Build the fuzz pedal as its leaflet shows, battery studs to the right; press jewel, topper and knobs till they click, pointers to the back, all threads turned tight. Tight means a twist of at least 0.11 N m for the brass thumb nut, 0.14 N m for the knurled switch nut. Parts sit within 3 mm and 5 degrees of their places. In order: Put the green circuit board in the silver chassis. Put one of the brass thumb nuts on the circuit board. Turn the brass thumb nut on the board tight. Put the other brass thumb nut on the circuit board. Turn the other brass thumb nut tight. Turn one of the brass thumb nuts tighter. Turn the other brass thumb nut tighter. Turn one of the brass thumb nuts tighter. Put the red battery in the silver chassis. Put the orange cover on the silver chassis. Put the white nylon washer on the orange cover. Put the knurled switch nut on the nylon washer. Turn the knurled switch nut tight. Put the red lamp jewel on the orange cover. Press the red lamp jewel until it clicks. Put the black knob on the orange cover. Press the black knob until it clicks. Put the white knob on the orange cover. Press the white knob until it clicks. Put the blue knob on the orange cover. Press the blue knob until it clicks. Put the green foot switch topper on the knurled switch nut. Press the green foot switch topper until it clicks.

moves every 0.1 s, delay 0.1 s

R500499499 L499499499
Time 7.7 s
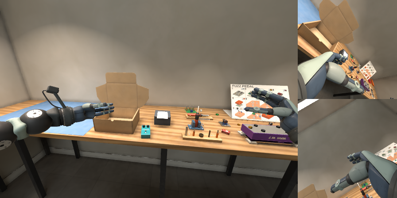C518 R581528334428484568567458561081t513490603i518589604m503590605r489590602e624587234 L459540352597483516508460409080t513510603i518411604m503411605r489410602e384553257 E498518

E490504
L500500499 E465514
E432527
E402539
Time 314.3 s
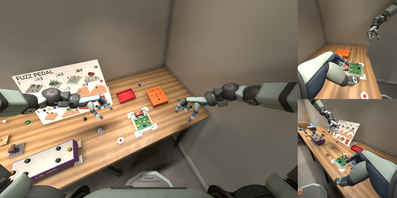C551 R536613320453575453429501571034t513507605i513571606m505537563r492534555e600535274 L452612322562568462448499414028t513489605i513434605m505463562r492466555e397530273 E500552

R496518547506510494500t500498500i500501500 L525517529501482500500
R496518546506510494500t500500499i500497500 L525517529501482501500
R496517546506510494500t500502500 L526516529500482501500
R496517547506510493500t500504500 L526516528500482501500
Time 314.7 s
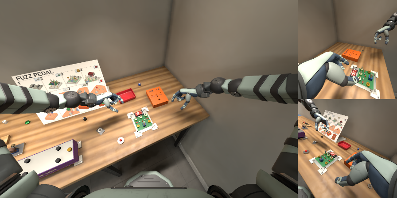C551 R535622341455582466440500580032t513508604i513569606m505536562r492534555e592540285 L464619335570569480473499404028t513489605i513432605m505463562r492466555e403535283 E500552

R496518547505509493500t500504500i500497500 L526517529501482501500
R495519547505509493500t500499500i500500499 L526517529501482501500
R495519545505510493500t500501500 L525517529500483501500
R495521545505510493500i500501500 L526518529500482501500
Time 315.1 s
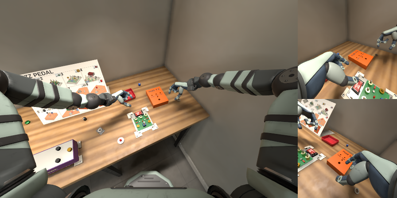C551 R533630363460589478452501588029t513510605i513567605m505536562r492534555e582548296 L476627349572570498499499400028t513489605i513432605m505463562r492466555e414539293 E500552

R495521542504509494500t500501500 L526519529500482501500
R496520538503508494500 L526520529500483501500
R497516532503506495500 L525521527500483501500
R498512522502505496500 L522519524500485501500
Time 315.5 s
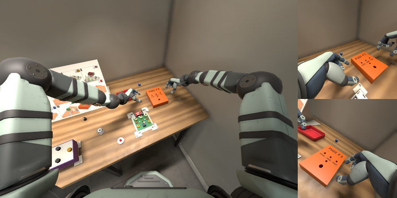C551 R532640380466593486463500593028t513511605i513568605m505536562r492534555e571559303 L487636362569570517524499403028t513489605i513432605m505463562r492466555e429546302 E500552

R498507513502503497500 L517516519501487501500
L513511514501490501500
L508507508500494501500
R500498498500501500500
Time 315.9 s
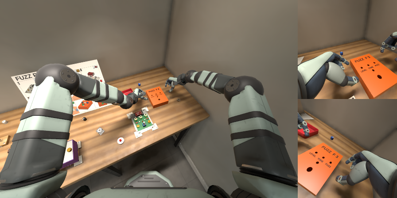C551 R531642384468594488465500594028t513511605i513568605m505536562r492534555e568563305 L494642369565571527538500407028t513489605i513432605m505463562r492466555e439552305 E500552

hold
hold
hold
hold
L498499500
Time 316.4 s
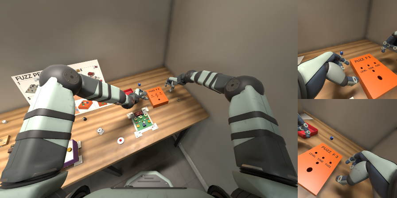C551 R531642384468594488466500594028t513511605i513568605m505536562r492534555e568562305 L494642369565571527538500408028t513489605i513432605m505463562r492466555e439553305 E500552

hold
hold
hold
R499508498 L502508499
R497517497 L504517500
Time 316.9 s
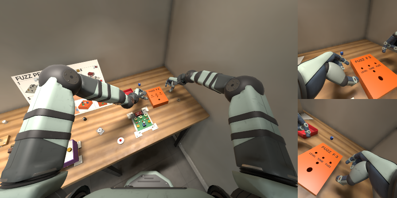C551 R531643384468594488466500594028t513511605i513568605m505536562r492534555e568564305 L494643370565571527538500408028t513489605i513432605m505463562r492466555e439554306 E500552

R495522497500499500500 L505521500
R495521497 L506520501500501499500
R494516495 L507515501
R493509495 L506509501
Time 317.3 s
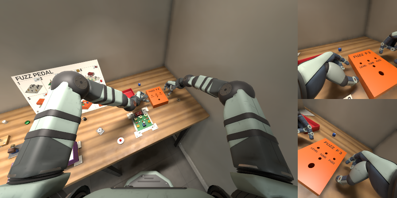C551 R529652383468594488465500594028t513511605i513568605m505536562r492534555e566570306 L497652370566570526537499407028t513489605i513432605m505463562r492466555e442562307 E500552

R495503496 L504504500
hold
hold
hold
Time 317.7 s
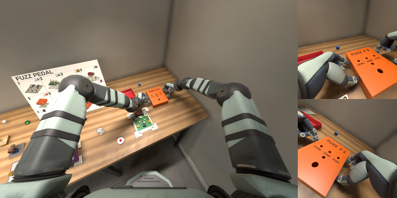C551 R528653383468594488465500594028t513511605i513568605m505536562r492534555e566570306 L498653371566570526537500407028t513489605i513432605m505463562r492466555e443563308 E500552

hold
hold
R499499498
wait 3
R498499498 L501499500
R496499497 L504499501
R494498496 L506499501
R492499496 L506499501
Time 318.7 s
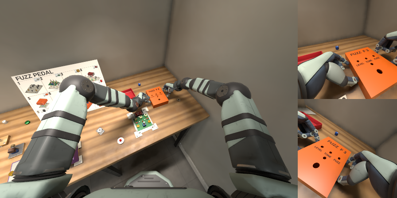C551 R527653382468594488466500594028t510511604i512568605m505536562r492534555e565570306 L499653371566571526537500407028t511489605i512432605m505463562r492466555e444564308 E500552

R491499495 L507499502t502500500
R490499495t504499500 L509500502500500500500
R489499495t506499500 L510500501t504500500
R487499494500498501500t507498500 L510500501t505499500
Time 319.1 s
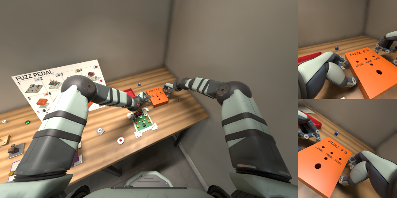C551 R527653382469594489467500594027t508513604i511569605m505536562r492534555e565569306 L499653372565572527538500408029t509489604i511432605m505463562r492466555e445564308 E500552

R487500494t508498500i503497500 Lt506499501i502500501
Rt509497501 Lt508499501i503500501
R487500494t510497501
Rt511497501i504496500 Lt509499500
Rt512497501 Lt510499500
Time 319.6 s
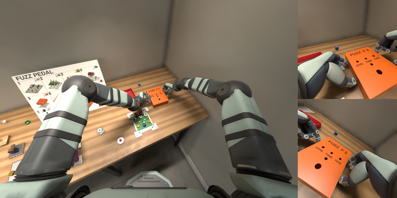C551 R527653382470595489467500595028t508512604i511569605m505536562r492534555e564568306 L499653372564572527538500408029t509490604i511432605m505463562r492466555e445564308 E500552

R487494494 L510493500t511498500i504500500
R486484493t513497501 L511483501i504500501
R486473492t514498500i505497501 L511470500t513498501
R485464489 L509459497
